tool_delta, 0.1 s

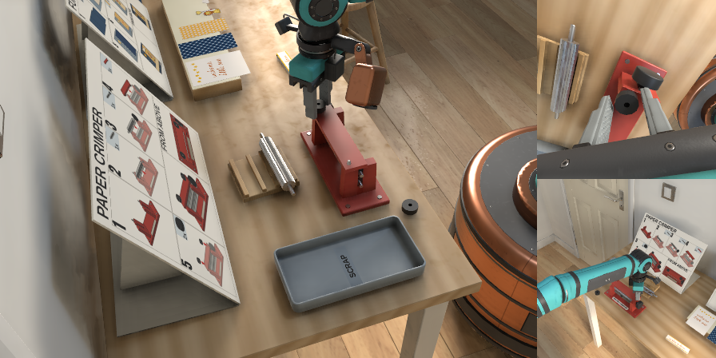R 43 662 821, 0 100 1, 59 -1 81, 37. Camera 765, -5 72 69, 100 7 0

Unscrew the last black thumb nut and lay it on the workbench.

R500501500500500568500
